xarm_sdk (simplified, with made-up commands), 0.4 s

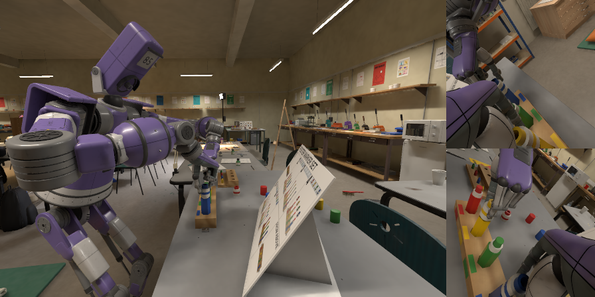R 475 -84 946, -1 -1 -100, 58 81 -1, 15, tips 14 26 124, 16 66 125, 7 44 64, -10 43 56. L 445 72 946, 1 0 -100, -2 100 0, 14, tips 16 -25 124, 16 -65 125, 6 -43 65, -10 -42 57. Base. Camera 649 -716 1181, -17 97 -15, 99 17 -1
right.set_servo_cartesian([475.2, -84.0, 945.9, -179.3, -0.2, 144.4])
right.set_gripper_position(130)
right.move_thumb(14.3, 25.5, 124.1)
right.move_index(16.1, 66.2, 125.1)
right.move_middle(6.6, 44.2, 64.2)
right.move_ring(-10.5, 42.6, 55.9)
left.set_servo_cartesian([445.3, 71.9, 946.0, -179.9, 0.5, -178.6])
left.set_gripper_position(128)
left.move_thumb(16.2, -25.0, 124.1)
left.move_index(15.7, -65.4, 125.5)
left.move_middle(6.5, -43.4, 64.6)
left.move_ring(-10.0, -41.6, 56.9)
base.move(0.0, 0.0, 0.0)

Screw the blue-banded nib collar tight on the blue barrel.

right.set_servo_cartesian([476.1, -84.0, 945.7, -179.7, 0.0, 96.7])
right.set_gripper_position(5)
right.move_thumb(16.6, 42.7, 119.1)
right.move_index(17.9, 50.3, 120.1)
right.move_middle(6.6, 45.1, 63.2)
right.move_ring(-10.4, 42.2, 56.5)
left.set_servo_cartesian([445.1, 70.6, 945.7, -180.0, 0.3, -226.9])
left.set_gripper_position(0)
left.move_thumb(16.3, -41.8, 119.9)
left.move_index(17.9, -49.5, 121.0)
left.move_middle(6.5, -44.4, 63.1)
left.move_ring(-10.0, -42.5, 56.1)
base.move(0.2, 0.3, 0.0)
